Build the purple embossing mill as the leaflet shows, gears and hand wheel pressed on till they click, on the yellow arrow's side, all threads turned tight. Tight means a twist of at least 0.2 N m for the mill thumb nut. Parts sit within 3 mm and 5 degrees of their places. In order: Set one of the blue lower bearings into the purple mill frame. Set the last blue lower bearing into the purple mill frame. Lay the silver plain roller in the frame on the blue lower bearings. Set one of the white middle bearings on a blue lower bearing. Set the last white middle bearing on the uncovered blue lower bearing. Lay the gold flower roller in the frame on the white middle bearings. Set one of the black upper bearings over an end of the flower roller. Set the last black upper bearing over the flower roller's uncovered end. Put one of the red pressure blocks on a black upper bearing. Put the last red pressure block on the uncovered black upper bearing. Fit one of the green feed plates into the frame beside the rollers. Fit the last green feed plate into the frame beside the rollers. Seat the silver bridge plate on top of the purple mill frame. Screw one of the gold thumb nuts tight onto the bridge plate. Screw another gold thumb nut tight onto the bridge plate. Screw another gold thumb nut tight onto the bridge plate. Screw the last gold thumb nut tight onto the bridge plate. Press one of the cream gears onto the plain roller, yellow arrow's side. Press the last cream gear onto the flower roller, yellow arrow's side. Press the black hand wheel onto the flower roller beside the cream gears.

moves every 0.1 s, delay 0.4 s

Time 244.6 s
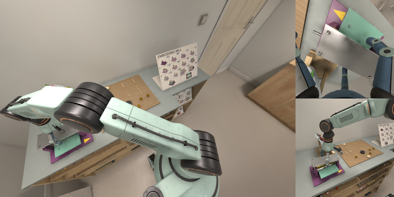C556 R379645294497600498415496447142t500390628i558533646m441534647e462556280

R516493510
R520498513501500498500
R522500514
R522501514501500498500
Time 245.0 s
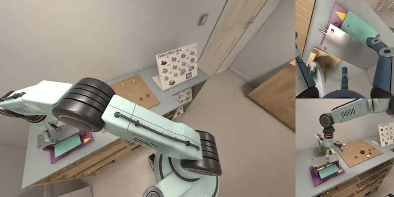C556 R380639294496600498415496447142t500390628i558533646m441534647e464552280

R520502512501500498500
R517504511
R510508507
R503511502
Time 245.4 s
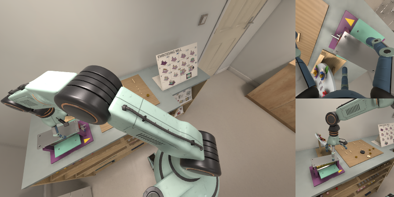C556 R389637300499600499415498447142t500390628i558533646m441534647e469545282

R500513500
R500513500
R500513500
R500512500
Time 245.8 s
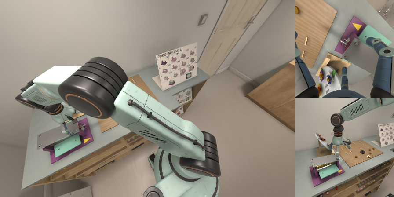C556 R395640304500600499415499447142t500390628i558533646m441534647e472542284

R500507500
R500502500
hold
hold
